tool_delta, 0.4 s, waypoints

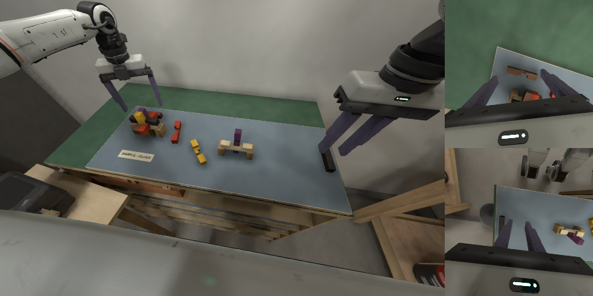R 263 280 210, -1 100 1, -98 -1 18, 35. L -310 361 481, 0 100 0, 96 0 28, 120. Base. Head 9 53. Camera 435, 0 80 60, 100 0 0

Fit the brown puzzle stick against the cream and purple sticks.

R503488500501501500500 L496509499500500545500
